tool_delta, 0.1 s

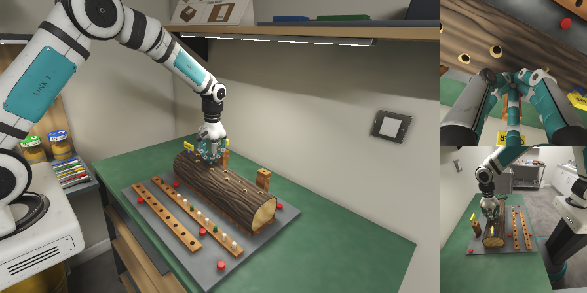R -18 421 781, 0 100 0, -21 0 98, 8, tips 0 -12 146, 11 -4 146, 7 9 146, -7 10 146, -11 -3 146. Base. Camera 561, 2 43 90, 100 -4 0

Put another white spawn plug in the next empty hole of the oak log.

R500500510500500500501t500499500i501500500m500501500r500501500l499500500
